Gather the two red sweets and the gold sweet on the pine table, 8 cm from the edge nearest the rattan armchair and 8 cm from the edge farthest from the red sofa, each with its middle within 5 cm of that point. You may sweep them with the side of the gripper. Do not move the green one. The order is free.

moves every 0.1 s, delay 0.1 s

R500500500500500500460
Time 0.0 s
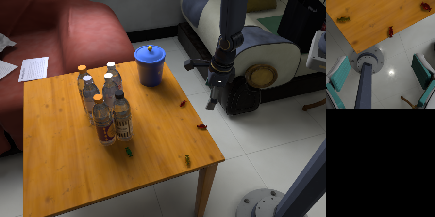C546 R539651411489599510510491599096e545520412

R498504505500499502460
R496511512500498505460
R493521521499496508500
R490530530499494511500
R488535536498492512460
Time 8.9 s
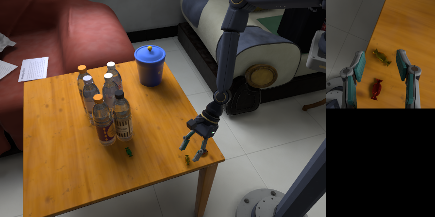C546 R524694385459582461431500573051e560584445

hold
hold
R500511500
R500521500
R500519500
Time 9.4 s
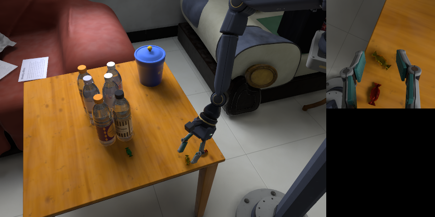C546 R523699385459582461431500573051e561589444

R500512501
hold
R501501500
hold
R500501500
hold
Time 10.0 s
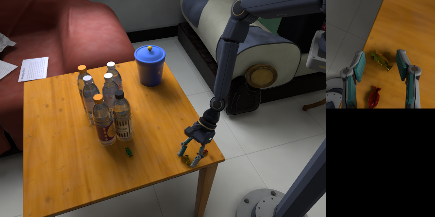C546 R524702385458582461431500573051e563592443

R500500500500500500464
hold
hold
hold
hold
hold
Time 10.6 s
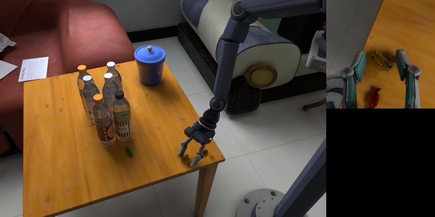C546 R524702385458582461431500573044e563592443

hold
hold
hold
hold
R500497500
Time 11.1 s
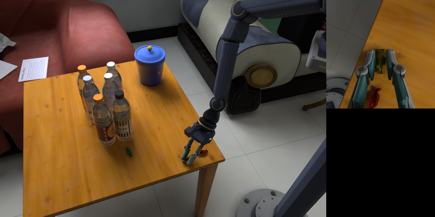C546 R524702386458582461431500573017e563592443

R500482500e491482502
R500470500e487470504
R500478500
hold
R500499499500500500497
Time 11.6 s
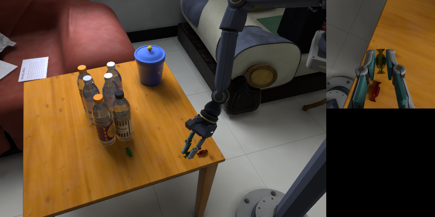C546 R524693386458582461431500573018e559583445

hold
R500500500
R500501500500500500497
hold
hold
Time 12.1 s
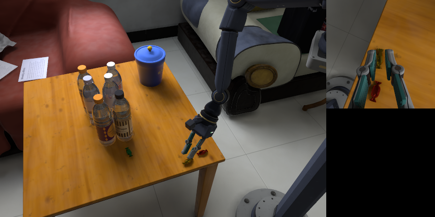C546 R524693385458582461431500573015e559583445

hold
R500500500500500500537
hold
hold
hold
hold
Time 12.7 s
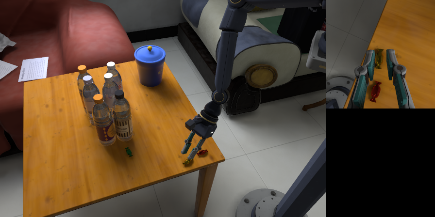C546 R524693385458582461431500573027e559583445

hold
hold
hold
hold
R500508498
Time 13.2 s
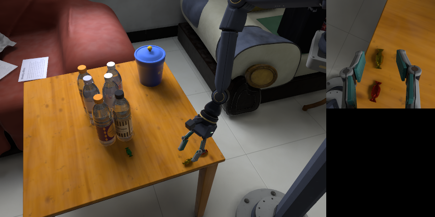C546 R524693385458582461431500573052e559583445

R501520496
R501522496
R500516498
R500508500
hold
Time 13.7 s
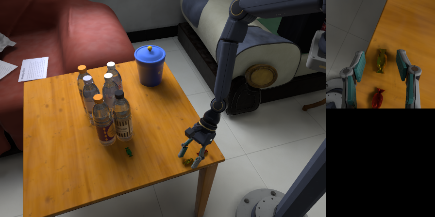C546 R524702384458582461431500573052e561591442

hold
R500500500500500500463
hold
hold
hold
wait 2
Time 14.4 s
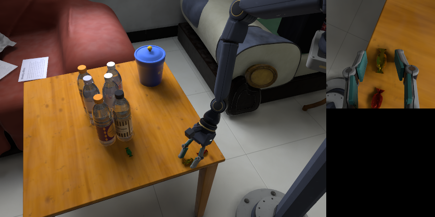C546 R524702384458582461431500573038e561591442

hold
hold
hold
hold
hold
R500500500500500500497
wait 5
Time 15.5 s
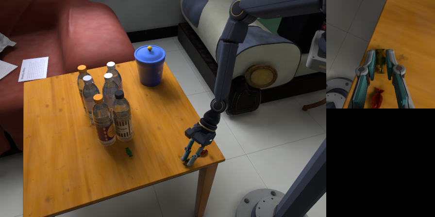C546 R524702384458582461431500573017e562591442

R500483500
R500468500
R500477500
R500493500
hold
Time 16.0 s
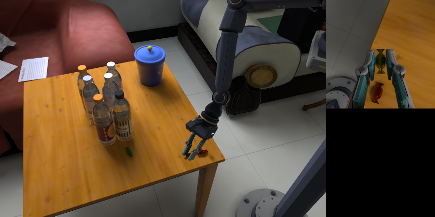C546 R524693384458582461431500573017e559583444

hold
R503499505500503500500
R507497512500506500500
R512496522500510500500e513496514
R516497529500514499500e519497518
R517500530500516499500e524501519
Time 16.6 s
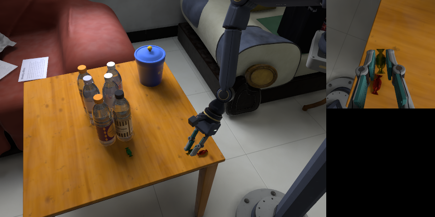C546 R528692391454582466441500580017e565582450

R517503529501516500500
R514507524501515500500
R510511518500512500500
R506517512500509500500
R504520507500506499500
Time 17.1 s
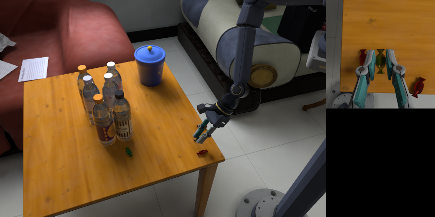C546 R535696404447583480464500593017e577588456

R502516504
R501510501500501500500
R500505500
R500502500
hold
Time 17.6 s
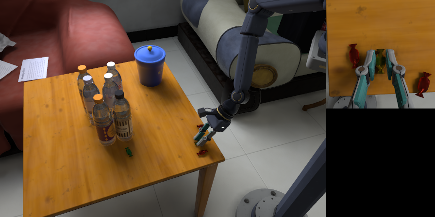C546 R536702406447583482468500595017e579592455

hold
R500500500500499500517
hold
R500499500
R500497500
R500492500500501500500
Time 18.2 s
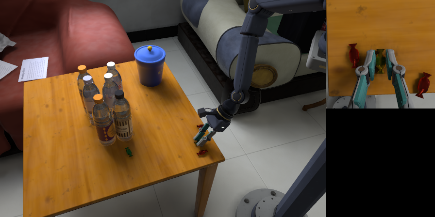C546 R536702406447583482468500595020e579592455

R500486501500502500500
R501483504500505500500e496486505
R501484508500509500500
R502488512500513500500
R504492516500515500500
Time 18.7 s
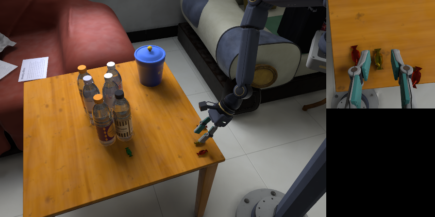C546 R537694408445583488478500598034e579586458

R505496521500516500500
R506499524500517500500
R506502526500516500500
R506504525501514500500
R505504519501510500500
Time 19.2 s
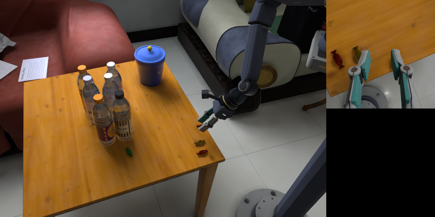C546 R540693421444583505509500600034e588587462

R503503512500506500500
R501502506
hold
hold
R500511501
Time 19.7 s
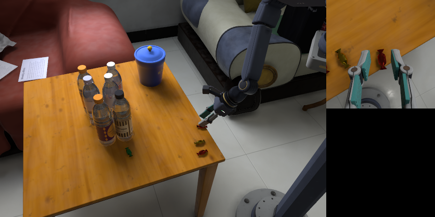C546 R541694425445583509516500599034e590588462

R500521501e500516493
R500519500e499514493
R500512500e500509495
Re500504498
R500501500
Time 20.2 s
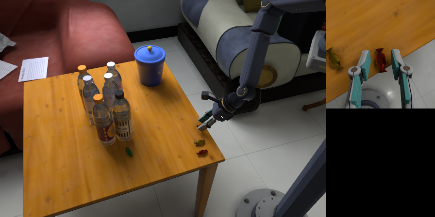C546 R541702426445583509516500599034e591594459

hold
hold
R500500500500500500482
hold
hold
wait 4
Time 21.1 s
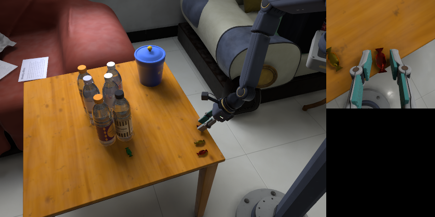C546 R541702426445583509516500599023e591594459

hold
R500491500500500500497
R500474500
R500472500
R500486500
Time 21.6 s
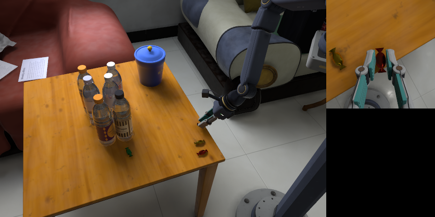C546 R541695426445583509516500599017e590587462

R500497500
hold
hold
R496499491500498500500
R490497481500496500500
R484496468500493500500e475503488
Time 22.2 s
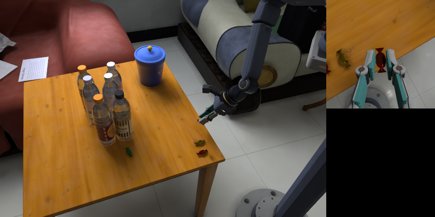C546 R540693423445583508514500599017e587587461

R480497458500490500500e467504483
R479503456500489500500e467509479
R479509459500489500500e470512476
R485517469500491500500e472511475
R491521482500495500500e480511478
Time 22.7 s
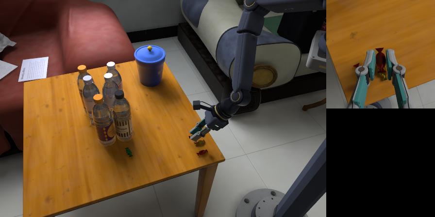C546 R529695401444583498496499600017e570592449

R497519491499498500500e490510485
R499513498e495506492
R500506500
hold
hold
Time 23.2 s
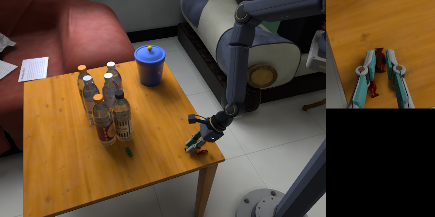C546 R527702398444583496493500600017e567595445

hold
R500500501500499500515
hold
R500499500
R500498500
R499492500
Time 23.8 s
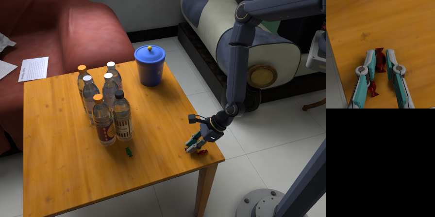C546 R527702398444583495492500600021e567595445

R500485500
R500477500
R499473500
R500482499
hold
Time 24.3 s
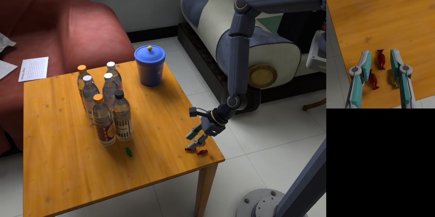C546 R527691398444583495492500600032e565587448

hold
hold
R503491501500500500540
R507479501500500500540
R511465501500500500540e499473510
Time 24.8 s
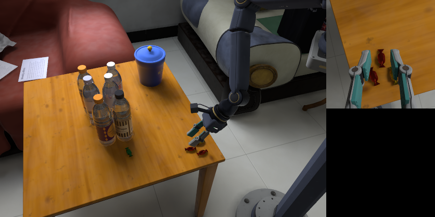C546 R529686398444583495492500600032e566583450

R514455501500500500540e499466512
R516453501500500500540e502464512
R515456501500500500540
R510468501500501500540
R506480501500501500540
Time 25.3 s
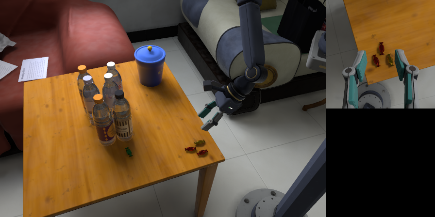C546 R536663399444583496492500600055e567565456

R503491500500500500540
R501498499500500500532
hold
hold
hold
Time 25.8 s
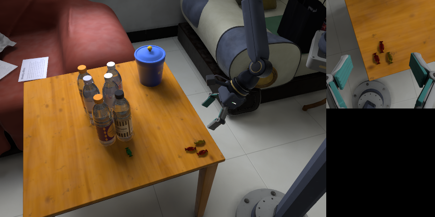C546 R537661399444583496492500600096e567564457

hold
hold
hold
hold
hold
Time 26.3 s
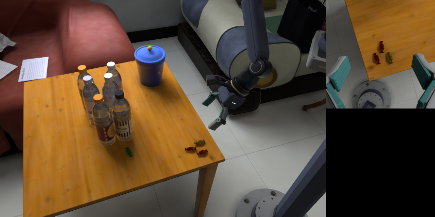C546 R537661399444583496492500600096e567564457

hold
hold
hold
hold
hold
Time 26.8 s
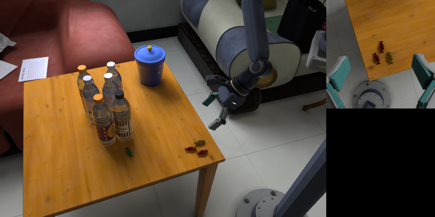C546 R537661399444583496492500600096e567564457

done
